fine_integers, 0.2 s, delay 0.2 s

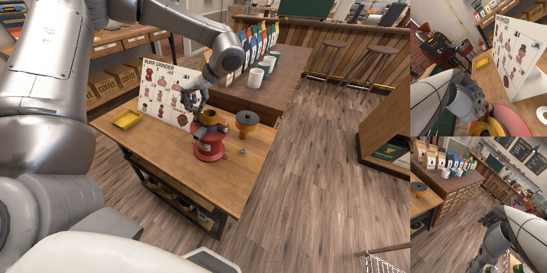R 406 -389 444, 0 0 -100, 100 0 0, 104, tips 9 -10 133, 25 112 135, 7 113 135, -11 113 131. L 551 269 211, 0 0 -100, 17 -99 0, 16, tips 16 -34 134, 26 -67 136, 8 -67 135, -11 -46 60. Base. Head 25 45. Camera 128 32 546, 64 30 -71, 42 -91 0
40624,-38925,44363,-22191,-22203,10,10370,876,-996,13308,2490,11223,13492,653,11267,13535,-1139,11307,13135,55078,26852,21144,31266,2616,35,1637,1594,-3450,13382,2619,-6680,13557,751,-6734,13491,-1070,-4620,6028,0,0,0,4327,7912

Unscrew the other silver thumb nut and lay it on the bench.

40614,-38913,44369,-22191,-22211,2,10370,877,-993,13309,2491,11221,13493,655,11266,13535,-1140,11305,13136,55243,26936,21188,26756,16423,6,110,1897,-6710,11968,2304,-4904,12879,637,-5277,12835,-1067,-4618,6025,1,14,-3,4331,7912
